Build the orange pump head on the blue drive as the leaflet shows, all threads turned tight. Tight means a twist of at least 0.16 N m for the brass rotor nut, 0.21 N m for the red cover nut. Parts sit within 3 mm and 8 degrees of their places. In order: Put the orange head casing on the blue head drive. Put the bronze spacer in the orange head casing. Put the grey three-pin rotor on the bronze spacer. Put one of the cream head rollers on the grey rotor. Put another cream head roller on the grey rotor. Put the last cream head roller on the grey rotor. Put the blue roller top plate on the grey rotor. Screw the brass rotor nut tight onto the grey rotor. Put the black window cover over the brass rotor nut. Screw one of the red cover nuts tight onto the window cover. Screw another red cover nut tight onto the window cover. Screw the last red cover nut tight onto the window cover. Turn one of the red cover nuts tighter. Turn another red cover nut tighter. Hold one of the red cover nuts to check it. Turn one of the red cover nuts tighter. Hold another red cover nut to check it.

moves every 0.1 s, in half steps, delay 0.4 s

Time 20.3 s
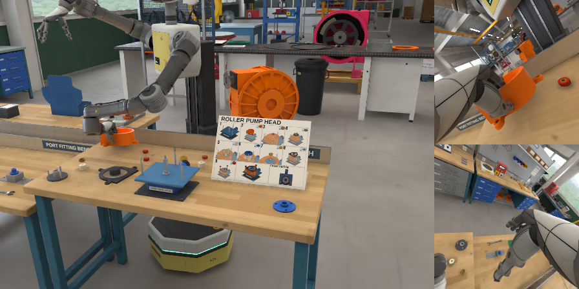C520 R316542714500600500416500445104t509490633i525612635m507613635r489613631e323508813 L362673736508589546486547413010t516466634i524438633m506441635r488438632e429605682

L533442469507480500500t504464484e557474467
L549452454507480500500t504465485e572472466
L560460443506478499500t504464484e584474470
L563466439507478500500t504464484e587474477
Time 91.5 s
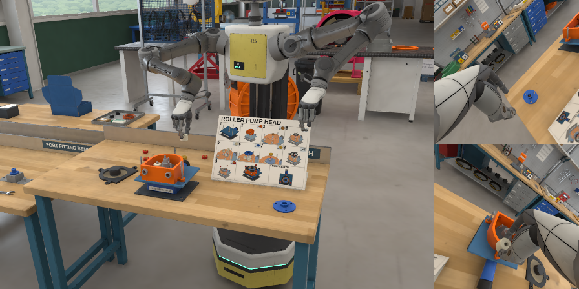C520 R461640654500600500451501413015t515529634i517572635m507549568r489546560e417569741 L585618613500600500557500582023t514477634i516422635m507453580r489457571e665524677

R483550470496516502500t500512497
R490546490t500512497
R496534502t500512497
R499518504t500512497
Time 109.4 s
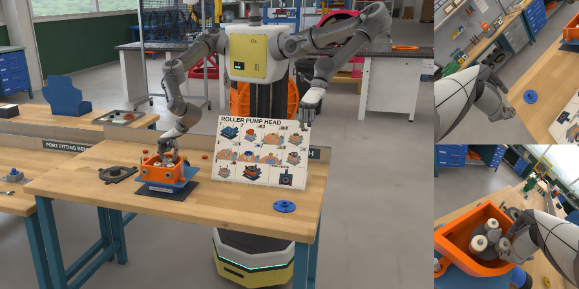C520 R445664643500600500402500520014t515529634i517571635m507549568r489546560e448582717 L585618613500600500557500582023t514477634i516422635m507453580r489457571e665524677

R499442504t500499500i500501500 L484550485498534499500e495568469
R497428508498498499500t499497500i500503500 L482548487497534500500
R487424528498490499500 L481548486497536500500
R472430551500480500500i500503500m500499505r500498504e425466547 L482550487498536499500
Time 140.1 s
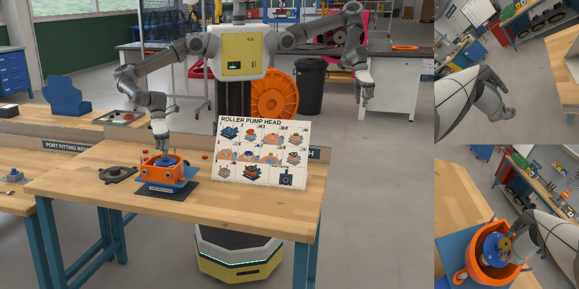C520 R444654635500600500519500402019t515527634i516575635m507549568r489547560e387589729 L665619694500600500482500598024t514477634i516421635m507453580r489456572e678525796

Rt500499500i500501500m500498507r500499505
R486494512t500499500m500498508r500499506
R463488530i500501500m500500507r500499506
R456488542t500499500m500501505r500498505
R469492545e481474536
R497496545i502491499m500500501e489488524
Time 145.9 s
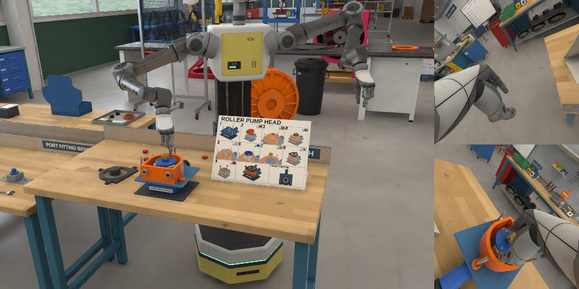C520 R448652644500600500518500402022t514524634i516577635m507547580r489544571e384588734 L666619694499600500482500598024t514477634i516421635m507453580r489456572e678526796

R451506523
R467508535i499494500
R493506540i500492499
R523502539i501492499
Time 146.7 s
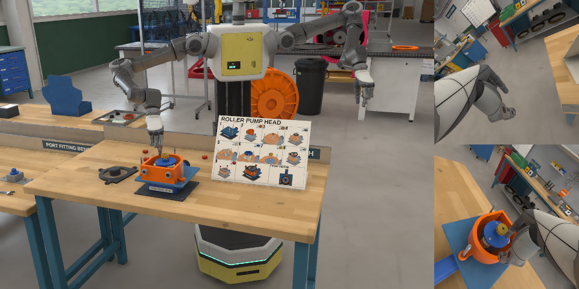C520 R437653646500600500518500402023t514523634i515578635m507547580r489544571e381583738 L665618694500600500482500598024t514477634i516421635m507453580r489456572e678526796

R491498461
R465498474e501498496
R450498490
R444500505i498498500
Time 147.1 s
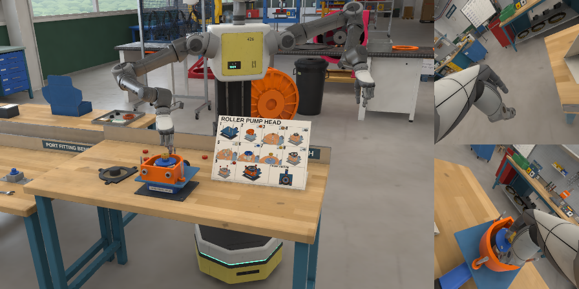C520 R448653644500600500518500402022t514523634i516577635m507547580r489544571e384588734 L666619694499600500482500598024t514477634i516421635m507453580r489456572e678526796

R451504523
R467508535i499494500
R495506541i500491499
R523502539
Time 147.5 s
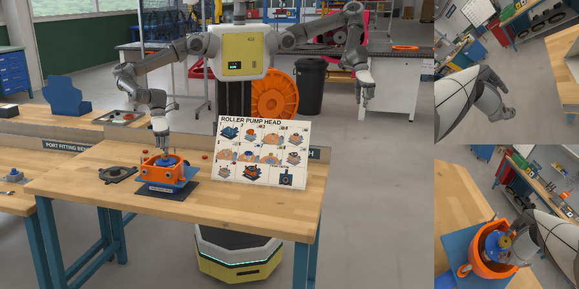C520 R442652639500600500519500402025t514524634i517582635m507547580r489544571e385588732 L666619694499600500482500598024t514477634i516421635m507453580r489456572e678525796

R544500525i501498500
R561498505i501502500
R552498484e524542468
R525498463
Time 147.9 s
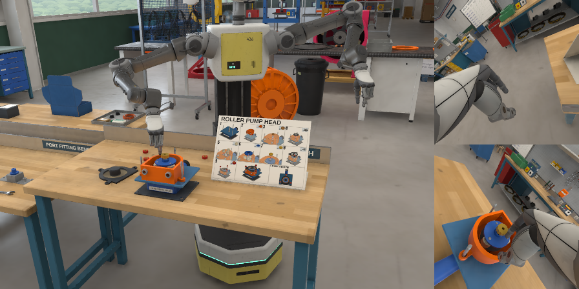C520 R437653646500600500518500402022t514523634i515577635m507547580r489544571e381583738 L665618694500600500482500598024t514477634i516421635m507453580r489456572e678526796

R491498461
R466498472
R452500491
R442500507i498499500
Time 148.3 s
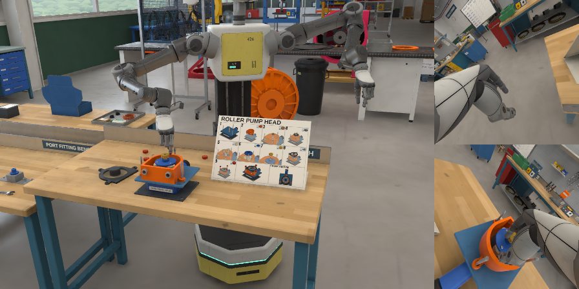C520 R448653644500600500518500402022t514523634i517577635m507547580r489544571e384588734 L666619694499600500482500598024t514477634i516421635m507453580r489456572e678526796

R451506523
R469508535i499494500
R495508541i500493500
R523502539i501494500e498508516
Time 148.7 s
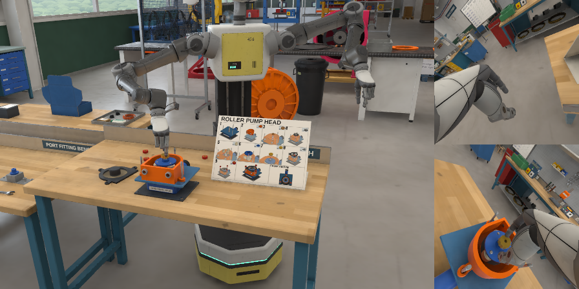C520 R442652639500600500519500402024t514524634i517582635m507547580r489544571e385587732 L666619694499600500482500598024t514477634i516421635m507453580r489456572e678525796

R545498526
R559496504i501501500
R550498483i500502500
R525500463
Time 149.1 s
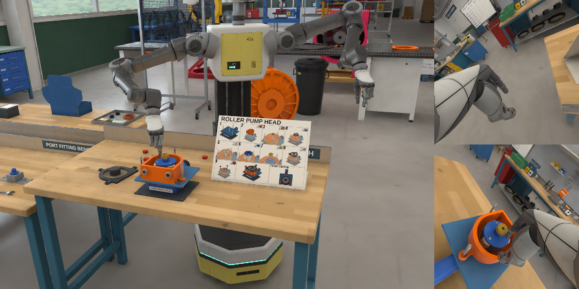C520 R437653646500600500518500402023t514523634i515578636m507547580r489544571e381583738 L665618694500600500482500598024t514477634i516421635m507453580r489456572e678526796

R493500462
R466498472i500501500
R461498486
R471500499
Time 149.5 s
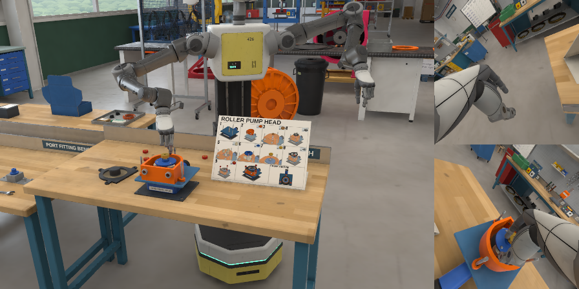C520 R448653644500600500518500402022t514523634i516577635m507547580r489544571e384589734 L666619694499600500482500598024t514477634i516421635m507453580r489456572e678526796

R486502505i499495499
Ri499493499
Ri499491499
Ri499491499
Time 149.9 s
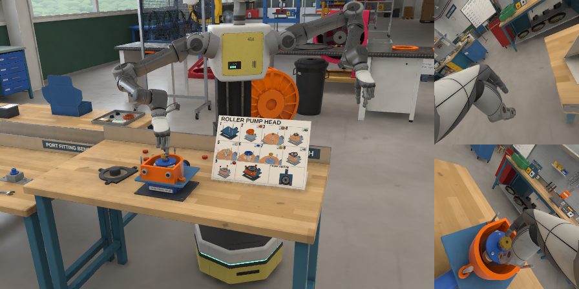C520 R443652638500600500519500402025t514524634i517583636m507547580r489544571e385588731 L666619694499600500482500598024t514477634i516421635m507453580r489456572e678525796

Ri500490499
Ri501489499
R484504511i501489499
R465504517i501489499
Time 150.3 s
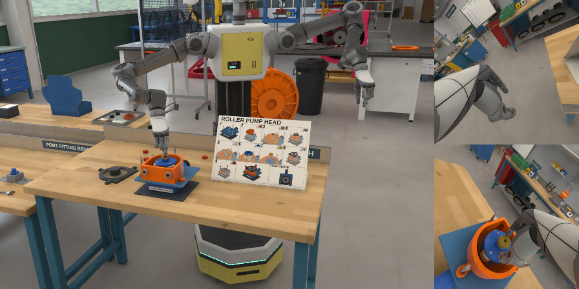C520 R443652638500600500519500402025t514523634i515583636m507547580r489544571e385588731 L666619694499600500482500598024t514477634i516421635m507453580r489456572e678525796

R461506526i501490499
R471508536e486486529
R493508542e491496526
R522504541i501497499e496504515
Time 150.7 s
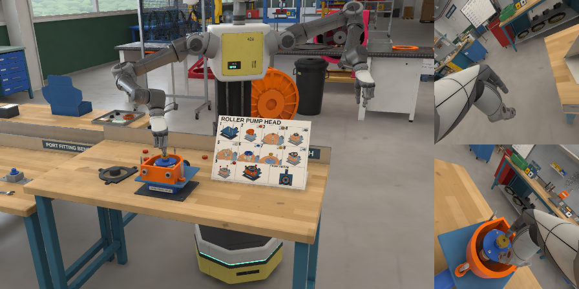C520 R441652639500600499519499402024t514523634i515580635m507547580r489544571e385587732 L666619694499600500482500598024t514477634i516421635m507453580r489456572e678525796

R544498525i500505500e506516495
R559498504i500507501e518534476
R552498481i499506501
R522498464
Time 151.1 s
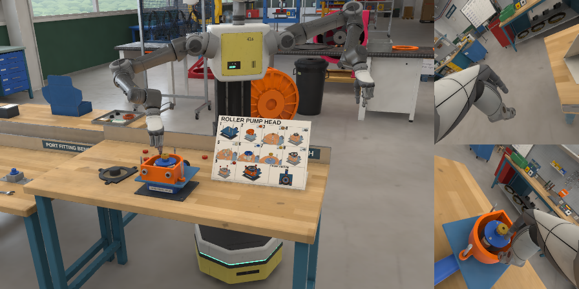C520 R437653646500600500518500402019t514523634i517571635m507547580r489544571e382584738 L665618694500600500482500598024t514477634i516421635m507453580r489456572e678525796

R490498463
R467498473
R452500491
R444502505
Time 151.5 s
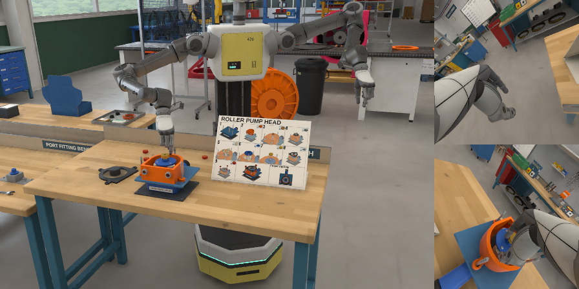C520 R448653644500600500518500402022t514524634i516578635m507547580r489544571e385589734 L666619694499600500482500598024t514477634i516421635m507453580r489456572e678526796

R452508521i499497500
R468508533i500493499
R493506540e491494526
R521504543i501492499e497506518
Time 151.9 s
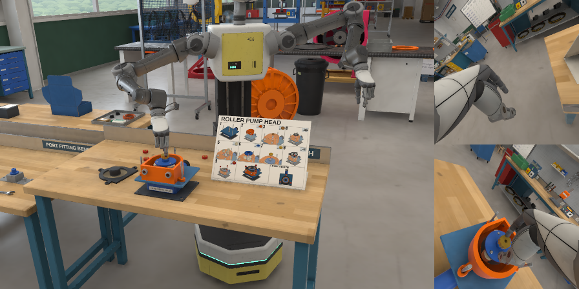C520 R442652639500600500519500402025t514524634i516582636m507547580r489544571e385588732 L666619694499600500482500598024t514477634i516421635m507453580r489456572e678525796

R544500528i501496500e506520499
R561498505
R553498482i500502501
R525498463
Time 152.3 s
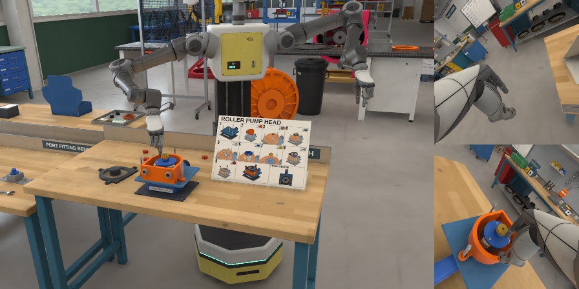C520 R437653645500600500518500402022t514523634i516577635m507547580r489544571e382584738 L665618694500600500482500598024t514477634i516421635m507453580r489456572e678526796

R491500461i500503500
R465498474i500501500
R450498490i499502500
R444500505
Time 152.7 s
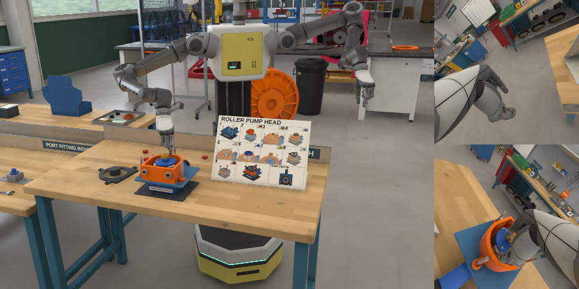C520 R448653644500600500518500402022t514523634i517576635m507547580r489544571e385589734 L666619694499600500482500598024t514477634i516421635m507453580r489456572e678526796

R454500515i498493499
R473494513i499492499
R504494495t499495500i500498499e506510492
R536502472i500502500e524536468
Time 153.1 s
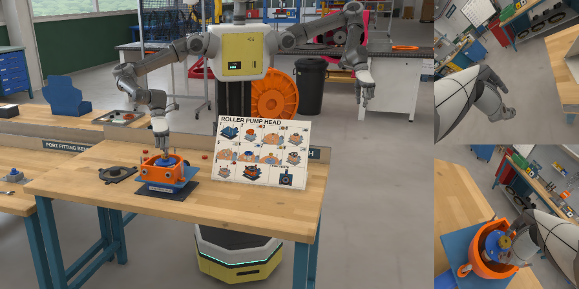C520 R442652638500600500519500402026t514523634i517585636m507547580r489544571e385588732 L666619694499600500482500598024t514477634i516421635m507453580r489456572e678525796

R541512471i500504500
R524516485t500499500
R504512501i501502500
hold
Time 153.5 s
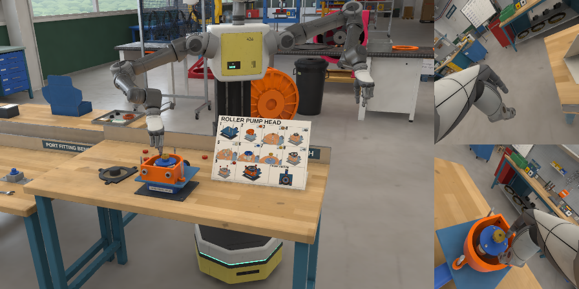C520 R439652639500600500518500402026t514521634i515579635m507547580r489544571e383585734 L665618694500600500482500598024t514477634i516421635m507453580r489456572e678526796

R496500505
hold
Rt501503500i500497500
Rt501507500i500494500
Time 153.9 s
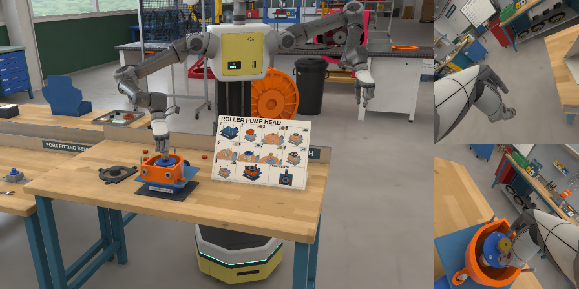C520 R444655635500600501518501402030t513519634i516583635m507547580r489544571e387591729 L666619694499600500482500598024t514477634i516421635m507453580r489456572e678525796

Rt502510500i500491500
Rt502510500i500490500
Rt500503500i500490500
Rt500504499i500496499
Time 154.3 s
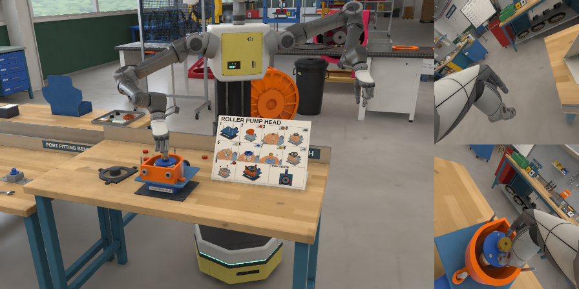C520 R443655635500600500518500402027t514520634i517581635m507547580r489544571e387591729 L665619694500600500482500598024t514477634i516421635m507453580r489456572e678526796

Rt501516495i502484495m500500497r500500497
Rt502527491i504474490
Rt502529490i504473490m500500496r500500497
Rt503531490i504471490m500500497r500500497
Rt502527491i503474491m500500497r500500497
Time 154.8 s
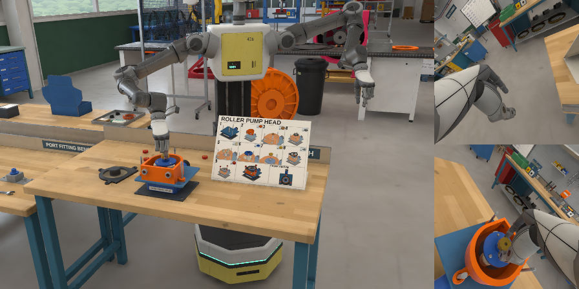C520 R443655635500600500519500402018t515526634i516574636m507547580r489544571e387591729 L665619694500600500482500598024t514477634i516421635m507453580r489456572e678525796

Rt502523493i503478493m500500497r500500497
Rt502526492i504475492m500500497r500501497
Rt502529490i505472490m500500497r500501497
Rt503529490m500500497r500501497
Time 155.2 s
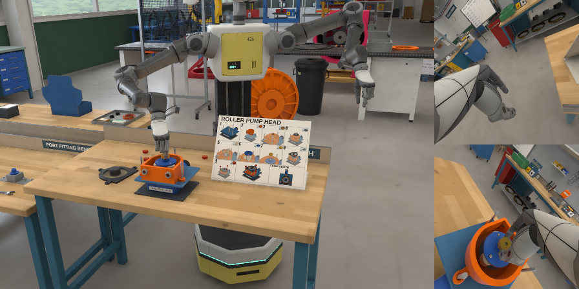C520 R444655635500600500519500402016t515528634i517573635m507547575r489544567e387591729 L665619694499600500482500598024t514477634i516421635m507453580r489456572e678525796

R498498503500524500500t503530490i505471489m500500497r500501498
R498498503500566500500t502530490m500501498e526544489
R499498502500598500500t502529490m500501498r500502499
R499498502499608502500t502526491i502473490m500501499e562576456
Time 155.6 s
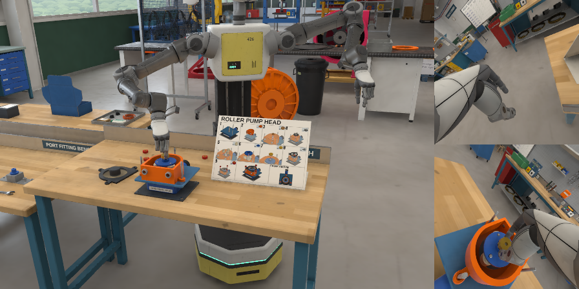C520 R444655635500600500519500402016t515528634i516573635m507547572r489544563e387591729 L665619694499600500482500598024t514477634i516421635m507453580r489456572e678525796

R499498502500584503500t502529490i502470489
R499496502500540503500t502529490
Rt502529490
Rt502530489i505471489
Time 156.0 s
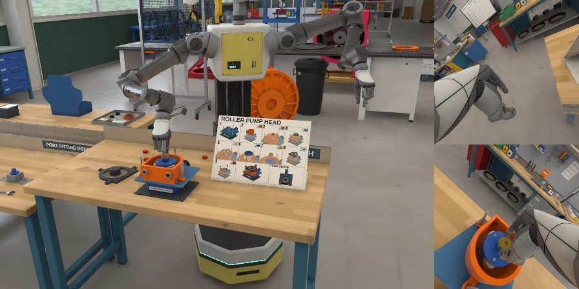C520 R443655635501600501476501403016t515529634i519573635m507548568r489546561e392599727 L665619694500600500482500598024t514477634i516421635m507453580r489456572e678525796

R496498505500500500500t502530490
Rt502529490
Rt502529490
R498498506502520501500t502529490e509494477
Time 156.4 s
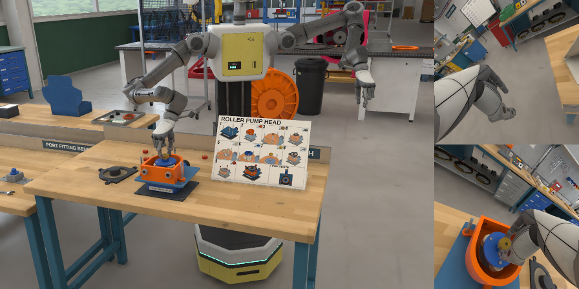C520 R444655635500600500441500419016t515528634i516573635m507548568r489547560e399606722 L666619694499600500482500598024t514477634i516421635m507453580r489456572e678525796

R498498506503558500500t502529490e525482443
R499498504500562500500t502529490e527480440
R499498504500532503500t502529490
R498496506502508501500t502529490
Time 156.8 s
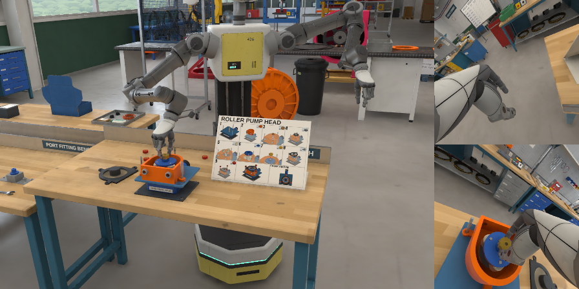C520 R444655635500600500441500420016t515528634i516573635m507548568r489547560e399606722 L666619694499600500482500598024t514477634i516421635m507453580r489456572e678525796

Rt501529490
Rt501529490
Rt501529490
Rt501529490
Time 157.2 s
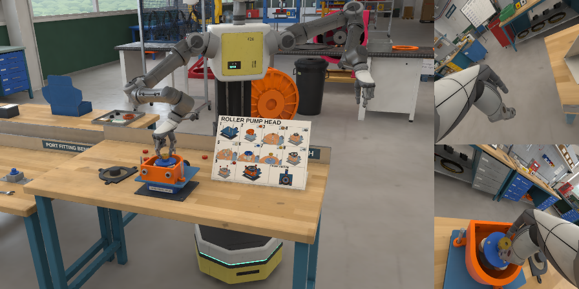C520 R444655635500600500417500444016t515528634i516573635m507548568r489547560e403603713 L666619694499600500482500598024t514477634i516421635m507453580r489456572e678525796

R498498506500524500500t501529490e512490474
R498498506501568498500t501529490e532476437
R501500506501596498500t501529490i505470489e547458413
R502500504503604500500t501529490e547428403
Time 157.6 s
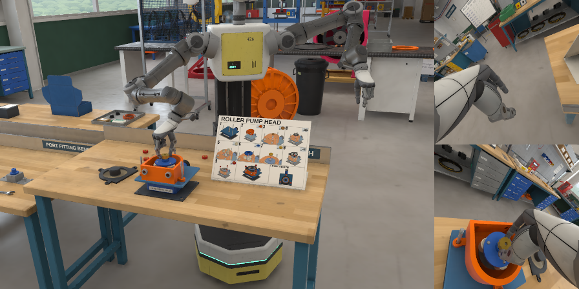C520 R443655635500600500417500445016t515528634i516573635m507548568r489547560e403603712 L665619694499600500482500598024t514477634i516421635m507453580r489456572e678525796

R501496506502584501500t501529490e536432425
R498496506502542501500t501528490
Rt501529490
Rt500529490
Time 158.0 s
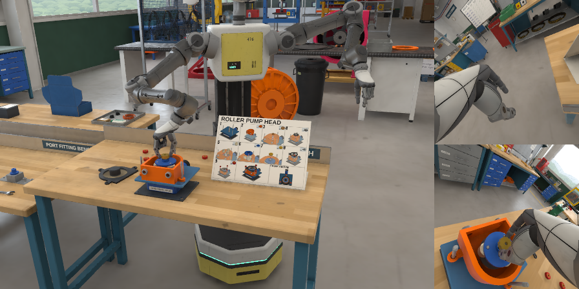C520 R443655635501600499401501485016t515529634i516574635m507548568r489547560e408598702 L665619694500600500482500598024t514477634i516421635m507453580r489456572e678525796

Rt500529490
Rt500529490
Rt500529490
R501498506501524498500t500529490e513482480
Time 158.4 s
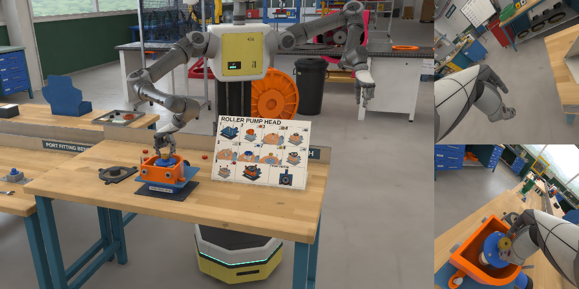C520 R443655635499600499403500524016t515528634i516573635m507548568r489547560e412590692 L665619694499600500482500598024t514477634i516421635m507453580r489456572e678525796

R501498506501566498500t500529490e530466460
R502498504501596498500t499526492i505474491e538470459
R502496504501606498500t500528491i505472490e534484468
R500496503500582500500t500529490i505471489e522492481
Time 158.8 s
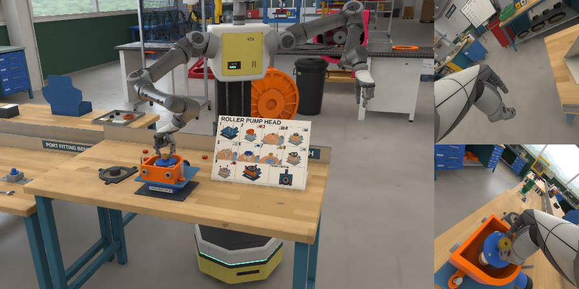C520 R443655635500600500403500526016t515529634i516573635m507548568r489547560e412590692 L665619694499600500482500598024t514477634i516421635m507453580r489456572e678525796

R500496503500540500500t500529490
Rt500529490
Rt499526491i505474490
Rt499529490i505471489
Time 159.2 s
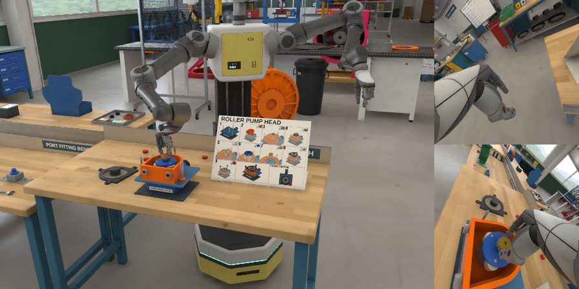C520 R443655635500600500442500582016t515528634i517573635m507548568r489547560e418584685 L665619694500600500482500598024t514477634i516421635m507453580r489456572e678525796

Rt500529490
Rt499526491i504474490
R502496504500520500500t499529490i505471489e508494493
R502496504500560500500t499529490e506482492
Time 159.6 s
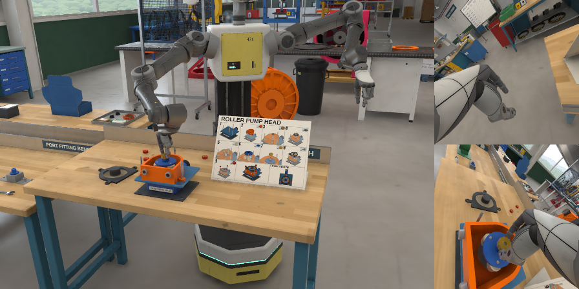C520 R443655635500600500451500587016t515528634i517572635m507548568r489547560e419584684 L665619694500600500482500598024t514477634i516421635m507453580r489456572e678525796

R502496504498586499500t499530489e500476490
R500496503498596499500t499530490
R500496503498596499500t499530490
R500496503498594499500t499529490
